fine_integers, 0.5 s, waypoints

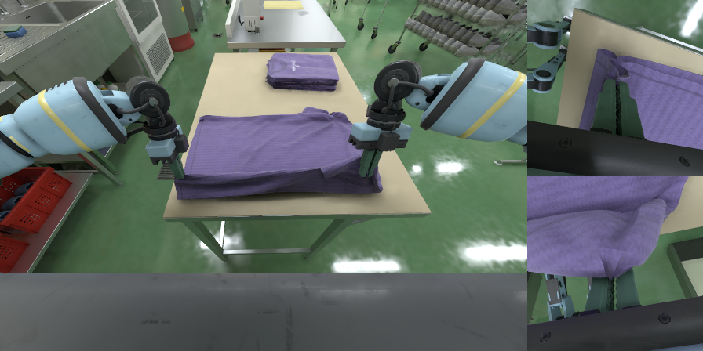R 466 -266 913, -37 -1 -93, 4 -100 0, 5. L 485 237 875, -26 -1 -97, 96 9 -26, 2. Base. Head 0 55. Camera 190 0 1288, 57 0 -82, 0 -100 0
46638,-26568,91303,30777,638,-5981,473,48482,23693,87542,-19876,-21739,2753,223,0,0,0,0,9607

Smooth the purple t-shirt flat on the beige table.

52862,-26238,89591,30671,606,-6457,0,52231,23715,86631,-19802,-21010,3509,491,3,-4,0,0,9601
